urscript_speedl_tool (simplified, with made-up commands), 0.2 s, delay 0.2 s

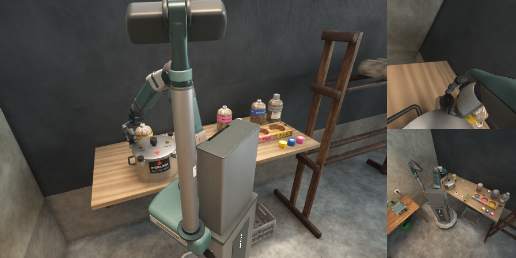R -360 585 1014, 0 100 0, -70 0 72, 7, tips 2 31 123, 24 63 125, 6 43 70. Base. Camera 762, -2 46 89, 100 4 0

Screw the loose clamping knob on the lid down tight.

speedl(in_tool([0.000, 0.000, 0.000, 0.00, 0.00, 0.00]), a=5)
rq_move(243)
set_thumb([-0.007, -0.078, 0.018])
set_index([-0.015, 0.076, 0.020])
set_middle([0.000, 0.000, 0.000])
set_base([0.000, 0.000, 0.00])
